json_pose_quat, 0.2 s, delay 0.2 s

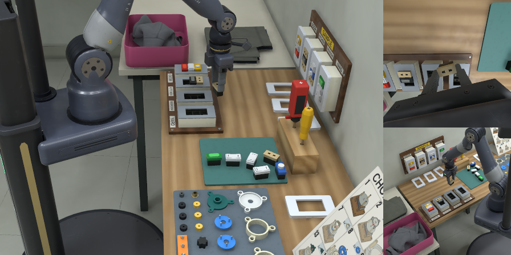R 461 -41 126, -1 -1 -100, -13 -99 1, 43. Base. Camera -271 -1237 943, 38 72 -58, 89 -46 2
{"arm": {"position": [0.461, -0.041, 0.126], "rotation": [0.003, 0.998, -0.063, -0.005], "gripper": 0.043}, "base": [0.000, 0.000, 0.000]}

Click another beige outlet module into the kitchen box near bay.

{"arm": {"position": [0.444, 0.072, 0.125], "rotation": [0.000, 0.988, -0.157, -0.008], "gripper": 0.033}}
